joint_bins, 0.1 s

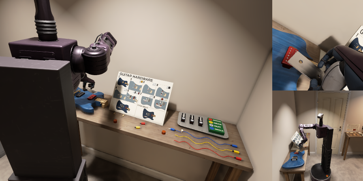R joints 99 4 -131 110 63 -81 154, 439 -18 162, 0 0 -100, 78 -63 0, 17, tips 14 19 91, 14 58 92, 5 38 53, -8 36 47, -18 35 43. Torso joints 835. Base. Camera -532 -314 657, 90 -3 -44, 0 -100 7

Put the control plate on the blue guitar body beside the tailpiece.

128 128 128 128 128 128 128 5 128 128 128 128 128 128 128 128 128 128 128 128 128 128 128 128 126 136 139
